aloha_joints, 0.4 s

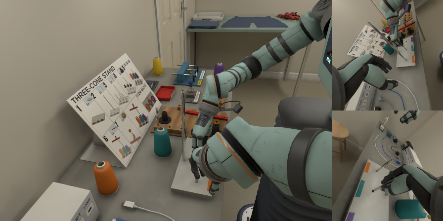R joints 49 14 -56 95 64 -78 29, 401 107 88, 0 0 -100, 41 91 0, 0, tips 13 33 104, 20 47 106, 5 43 105. L joints 60 108 -77 129 117 -33 -17, 359 322 202, -1 0 -100, -66 75 0, 32, tips 13 -17 105, 20 -62 106, 5 -62 105. Torso joints 301. Base. Camera 325 627 587, 28 -78 -55, -95 -29 -7
[1.054, 1.880, -1.348, 2.246, 2.040, -0.571, -0.302, 0.40, 0.013, -0.017, 0.105, 0.020, -0.062, 0.106, 0.005, -0.062, 0.105, 0.850, 0.241, -0.971, 1.655, 1.110, -1.364, 0.513, 0.00, 0.013, 0.033, 0.104, 0.020, 0.047, 0.106, 0.005, 0.043, 0.105, 0.301, 0.000, 0.000, 0.000]

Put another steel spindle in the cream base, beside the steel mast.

[1.054, 1.880, -1.348, 2.245, 2.042, -0.570, -0.304, 0.40, 0.013, -0.017, 0.105, 0.020, -0.063, 0.105, 0.005, -0.062, 0.105, 0.838, 0.235, -0.977, 1.632, 1.091, -1.334, 0.488, 0.00, 0.014, 0.037, 0.103, 0.019, 0.044, 0.105, 0.006, 0.042, 0.105, 0.301, 0.000, 0.000, 0.000]
